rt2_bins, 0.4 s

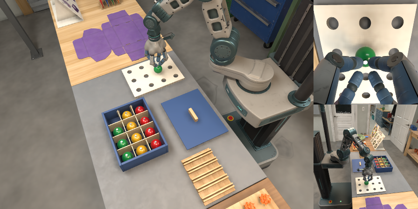R 427 -334 90, 0 0 -100, 65 76 0, 20, tips 0 -19 157, 19 0 157, 0 20 157, -20 0 157. Base. Camera 662 509 931, -14 -56 -82, -94 33 -7

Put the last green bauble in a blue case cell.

0 127 129 114 128 128 128 223 128 128 128 128 128 128 128 128 128 128 128 128 128 128 128
